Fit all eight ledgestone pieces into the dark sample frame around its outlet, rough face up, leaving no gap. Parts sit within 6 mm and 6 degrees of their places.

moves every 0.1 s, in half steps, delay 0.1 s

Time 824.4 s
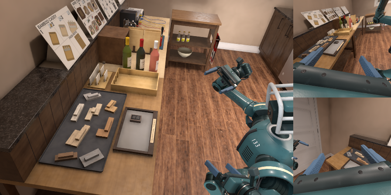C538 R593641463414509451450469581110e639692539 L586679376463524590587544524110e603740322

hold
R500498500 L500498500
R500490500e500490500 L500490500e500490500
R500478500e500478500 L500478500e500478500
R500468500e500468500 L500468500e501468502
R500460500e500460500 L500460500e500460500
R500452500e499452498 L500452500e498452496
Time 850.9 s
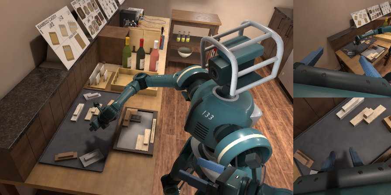C538 R447727459452582531552498585044e510675508 L542625333421524557561544566110e584687296

R431508419501448506500
R432508418499448507500
R432510418499450507500
R433512420499450507500
R436512421497452508500
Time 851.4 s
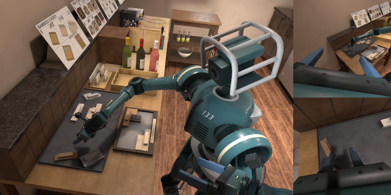C538 R426729435438579503502498600044e504675493 L542625333421524557561544566110e584687296

R446512431497458506500
R459516447498466505500
R474524468497480504500
R491528487498492501500
R498520496
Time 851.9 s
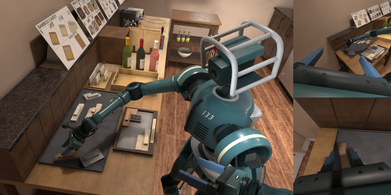C538 R416734423437576486477498597044e502676483 L542625333421524557561544566110e584687296

hold
hold
hold
R501516502
R501530502497500499494
R500532500
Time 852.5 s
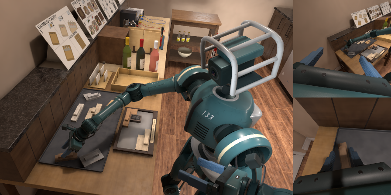C538 R416737423437576486477498597044e502678482 L542625333421524557561544566110e584687296

R498522501500500500488
R500516500
R500510500
hold
hold
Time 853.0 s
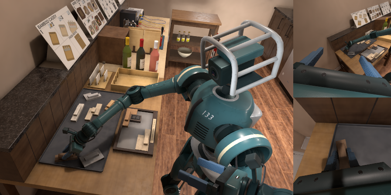C538 R416742423437576486476499597030e503680480 L542625333421524557561544566110e584687296

R500500500500500500470
hold
hold
hold
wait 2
R500484500
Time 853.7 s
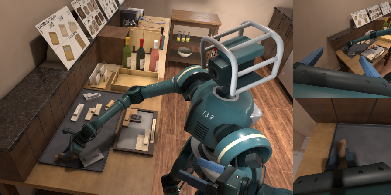C538 R416742423437576486476499597021e503680480 L542625333421524557561544566110e584687296

R500466500
R500442500e491470521
R508428503500498500500
R538428512500484500500
R573444523500470500500
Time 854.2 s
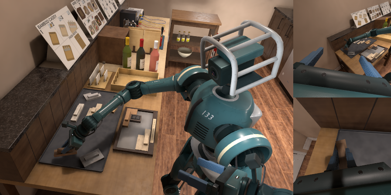C538 R417729423437576484475499597021e501675485 L542625333421524557561544566110e584687296

R600464531500460500500
R612484534500454500500
R618494536500452500500
R618498536499452498500e555472597
R618500536499452498500e555464584
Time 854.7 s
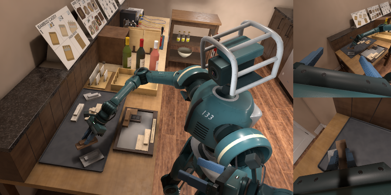C538 R445722432448576462440499580021e511670513 L542625333421524557561544566110e584687296

R618502536500452500500
R618504536500454500500
R621508538499452498500
R620510539499452498500
R617512538500454500500
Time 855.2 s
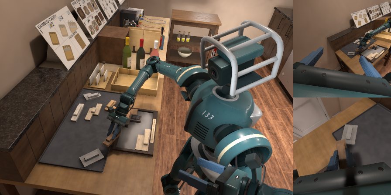C538 R477723442470576443412500547021e528661534 L542625333421524557561544566110e584687296

R612516537500456500500
R600518531500460500500
R576530524500468500500
R549538515500480500500
R523536509499490498500
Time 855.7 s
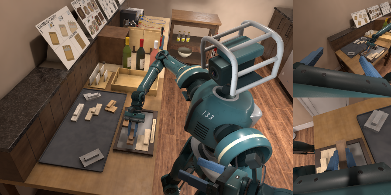C538 R502729450491576436401500514021e542655543 L542625333421524557561544566110e584687296

R507528505
R501514502
R500504500
hold
hold
hold
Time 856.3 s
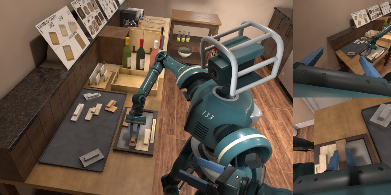C538 R504734450493576436401500511021e542657543 L542625333421524557561544566110e584687296

R500502500
R498504501498500501500
R498508501
R500510500
R500512500
R501510502
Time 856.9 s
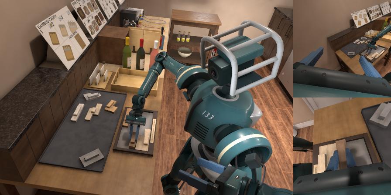C538 R504736450493576435401500511021e541658542 L542625333421524557561544566110e584687296

R500510500
R502510499
R503510496
R503510496
R502508499
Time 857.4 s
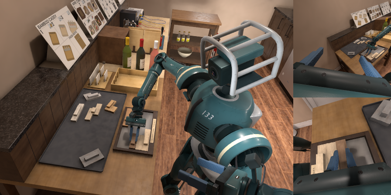C538 R504739450493576435401500511021e540659542 L542625333421524557561544566110e584687296

hold
hold
R500502500500500500513
hold
R500500500
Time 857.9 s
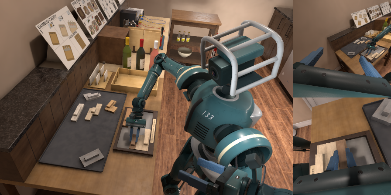C538 R505740450493576436401500511027e540659542 L542625333421524557561544566110e584687296

hold
hold
hold
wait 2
R500480500
R499460503
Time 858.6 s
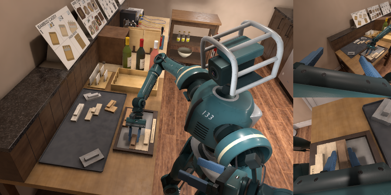C538 R505738450493576435401500511034e541659542 L542625333421524557561544566110e584687296

R493444513500502500500
R483442529502504499510
R465456559504506500500
R449476588504508500500
R442490600504508500500
